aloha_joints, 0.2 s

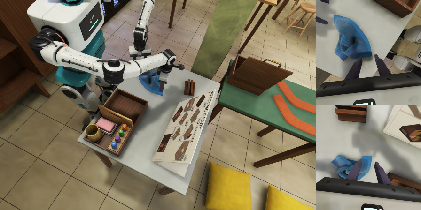R joints 89 7 -101 61 -84 78 -129, 550 -26 84, -1 3 -100, 5 -100 -3, 50. L joints 99 26 -112 116 88 -71 24, 370 84 84, 3 1 -100, -90 -43 -3, 50. Torso joints 383. Base. Camera 599 -685 935, -4 52 -86, 96 24 10
[1.722, 0.461, -1.951, 2.021, 1.531, -1.243, 0.421, 0.39, 1.547, 0.123, -1.768, 1.059, -1.467, 1.361, -2.260, 0.39, 0.383, 0.000, 0.000, 0.000]

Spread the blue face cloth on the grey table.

[1.693, 0.456, -1.969, 2.012, 1.496, -1.225, 0.428, 0.39, 1.523, 0.115, -1.777, 1.043, -1.479, 1.341, -2.266, 0.39, 0.383, 0.000, 0.000, 0.000]
